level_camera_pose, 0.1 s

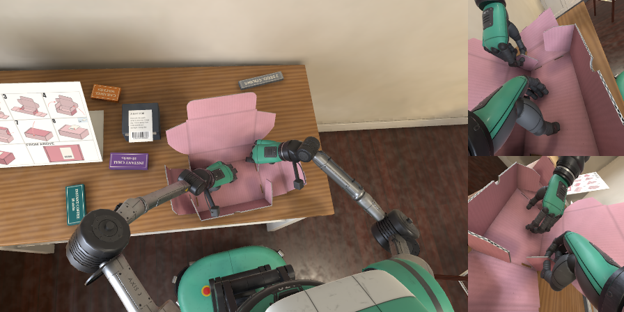R 212 1045 343, -5 98 20, -100 -5 -1, 0, tips 15 39 105, 19 53 107, 7 45 63, -10 43 56, -22 42 51. L 93 1089 265, 0 100 1, -85 1 -52, 65, tips 16 -3 124, 21 -83 125, 4 -84 124, -12 -86 122, -28 -88 109. Base. Camera 1105, 12 94 32, 99 -13 0
R553761336495598520400495499000t500500500i500500500m500500500r500500500l500500500 L523772316500600501415501448065t500500500i500500500m500500500r500500500l500500500 B500500500

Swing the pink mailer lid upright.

R553768331497597524400496502000t505518488i504483487 L522776316500600500415500448050t499494500i500498501m500500501
